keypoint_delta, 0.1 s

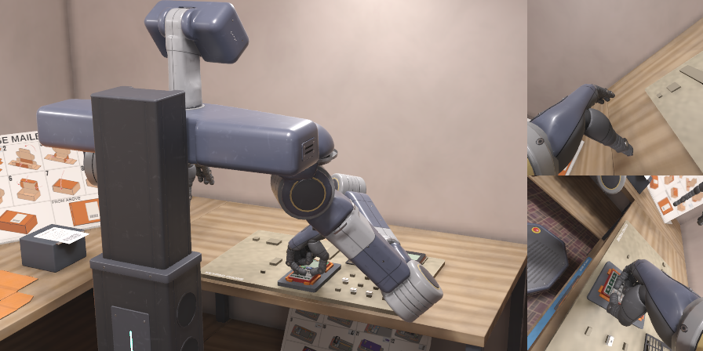R 93 730 1704, 14 99 2, -88 12 47, 2, tips 18 34 106, 18 58 108, 6 43 69, -10 41 62, -22 39 56. L -175 598 1946, 11 97 23, -43 26 -86, 96, tips 15 12 123, 21 -106 124, 4 -106 125, -13 -107 122, -28 -104 102. Base. Camera 760, 0 28 96, 100 2 0

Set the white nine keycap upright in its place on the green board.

R498501499496500502504499498t500501499i500499499m500500501r500500500l500500500 L500500500 B500500500
